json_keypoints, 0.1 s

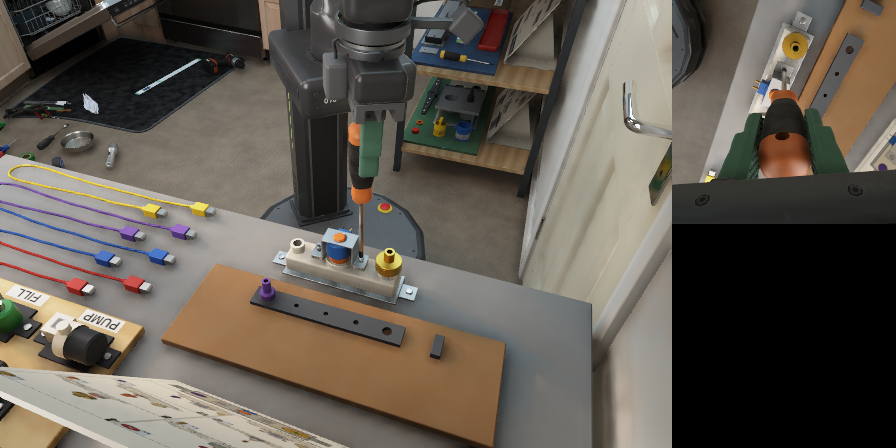R 629 -184 210, -1 -1 -100, 98 -20 0, 31. Camera 1055 -367 527, -70 24 -67, 33 94 0
{"arm": {"points": [629.8, -183.1, 330.3, 603.8, -179.0, 210.4, 654.3, -189.5, 210.2]}}

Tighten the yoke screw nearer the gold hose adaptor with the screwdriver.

{"arm": {"points": [630.1, -183.2, 326.6, 612.7, -170.5, 206.7, 644.9, -197.2, 206.5]}}
